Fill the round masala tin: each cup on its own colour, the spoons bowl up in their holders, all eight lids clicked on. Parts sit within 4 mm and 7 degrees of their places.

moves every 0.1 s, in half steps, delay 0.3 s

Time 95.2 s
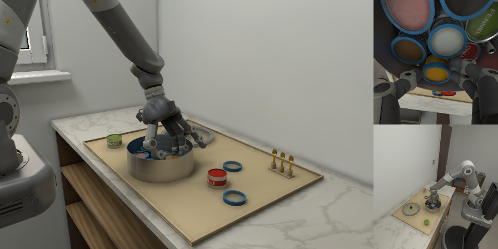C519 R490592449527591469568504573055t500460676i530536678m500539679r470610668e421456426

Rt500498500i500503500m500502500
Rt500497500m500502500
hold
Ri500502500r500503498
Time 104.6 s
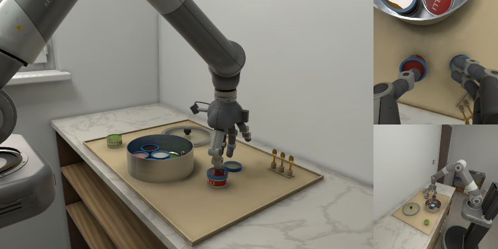C519 R529591446504600506548492587063t500456675i530542678m500543678r470625657e453461414

R499494501
R491482490496500490500t500498502
R477480469479502473500t500499501e443466500
R466492463466502463500e433470512
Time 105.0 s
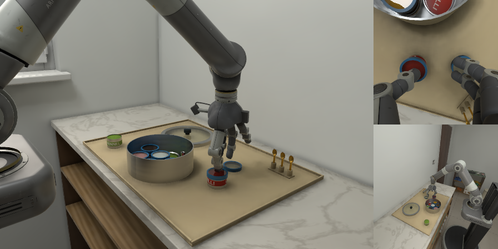C519 R528591446503600505548494587064t500455675i530542678m500543678r470625657e453462414

R468514464464500463500t500501500e437490538
R476524470466500469500e449508554
R487514485480498481500
hold
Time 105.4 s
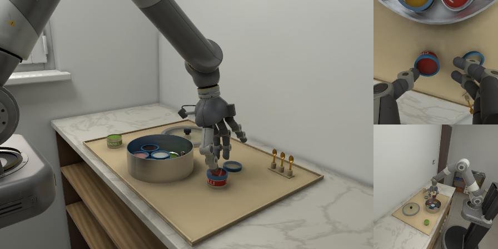C519 R523590438526595485548501588065t500454676i530542678m500543678r470625657e440457417

hold
hold
R501512501
R501522499
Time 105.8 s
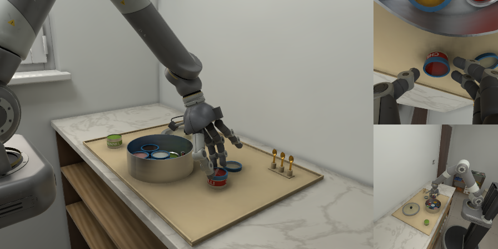C519 R522592436534591477548504588064t500455676i530542678m500543678r470625657e436458422

R501520499500502500500
R500514500t500505500i500495500m500495500
hold
R500504500t500505500i500495500m500495500
